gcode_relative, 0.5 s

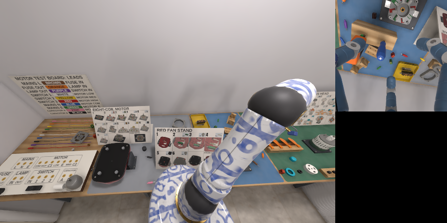R 237 -452 1096, 6 2 -100, 43 90 4, 89, tips 0 -52 147, 45 26 147, -46 26 146. Base. Head -15 45. Camera 18 130 1612, 68 -18 -71, -26 -97 0

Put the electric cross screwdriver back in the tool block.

M2
